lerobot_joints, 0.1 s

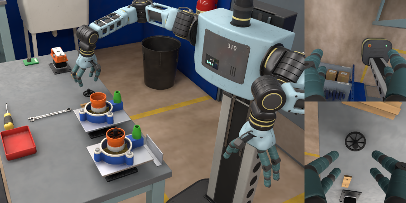R joints 111 97 -119 106 75 -84 8, 371 -526 918, 1 -17 -98, 100 6 0, 58, tips 19 -37 131, 19 37 131, -19 37 131, -19 -37 131. L joints 129 83 -116 124 -79 98 -50, 372 333 1046, 0 0 -100, 0 -100 0, 112, tips 19 66 131, 19 -66 131, -19 -66 131, -19 66 131. Torso joints 704. Base. Camera 1029 686 1682, -55 -64 -54, -77 64 3
{"right_j1.pos": 110.7, "right_j2.pos": 97.3, "right_j3.pos": -118.7, "right_j4.pos": 106.1, "right_j5.pos": 75.3, "right_j6.pos": -84.1, "right_j7.pos": 7.6, "right_grip.pos": 52, "right_thumb_x.pos": 18.8, "right_thumb_y.pos": -37.0, "right_thumb_z.pos": 130.6, "right_index_x.pos": 18.6, "right_index_y.pos": 37.4, "right_index_z.pos": 130.6, "right_middle_x.pos": -18.6, "right_middle_y.pos": 37.2, "right_middle_z.pos": 130.6, "right_ring_x.pos": -18.6, "right_ring_y.pos": -37.3, "right_ring_z.pos": 130.9, "left_j1.pos": 129.3, "left_j2.pos": 83.2, "left_j3.pos": -116.4, "left_j4.pos": 123.6, "left_j5.pos": -79.2, "left_j6.pos": 98.1, "left_j7.pos": -49.8, "left_grip.pos": 100, "left_thumb_x.pos": 18.6, "left_thumb_y.pos": 66.1, "left_thumb_z.pos": 131.0, "left_index_x.pos": 18.6, "left_index_y.pos": -66.1, "left_index_z.pos": 131.0, "left_middle_x.pos": -18.6, "left_middle_y.pos": -66.1, "left_middle_z.pos": 131.0, "left_ring_x.pos": -18.6, "left_ring_y.pos": 66.1, "left_ring_z.pos": 131.0, "t1.pos": 703.5, "forward.pos": 0.0, "left.pos": 0.0, "turn_left.pos": 0.0}

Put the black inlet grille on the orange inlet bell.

{"right_j1.pos": 110.7, "right_j2.pos": 97.3, "right_j3.pos": -118.7, "right_j4.pos": 106.1, "right_j5.pos": 75.3, "right_j6.pos": -84.1, "right_j7.pos": 7.6, "right_grip.pos": 39, "right_thumb_x.pos": 18.8, "right_thumb_y.pos": -28.0, "right_thumb_z.pos": 130.6, "right_index_x.pos": 18.6, "right_index_y.pos": 28.3, "right_index_z.pos": 130.6, "right_middle_x.pos": -18.6, "right_middle_y.pos": 28.2, "right_middle_z.pos": 130.6, "right_ring_x.pos": -18.6, "right_ring_y.pos": -28.3, "right_ring_z.pos": 130.9, "left_j1.pos": 129.3, "left_j2.pos": 83.2, "left_j3.pos": -116.4, "left_j4.pos": 123.5, "left_j5.pos": -79.2, "left_j6.pos": 98.1, "left_j7.pos": -49.8, "left_grip.pos": 100, "left_thumb_x.pos": 18.6, "left_thumb_y.pos": 66.1, "left_thumb_z.pos": 131.0, "left_index_x.pos": 18.6, "left_index_y.pos": -66.1, "left_index_z.pos": 131.0, "left_middle_x.pos": -18.6, "left_middle_y.pos": -66.1, "left_middle_z.pos": 131.0, "left_ring_x.pos": -18.6, "left_ring_y.pos": 66.1, "left_ring_z.pos": 131.0, "t1.pos": 703.5, "forward.pos": 0.1, "left.pos": -0.1, "turn_left.pos": 0.0}
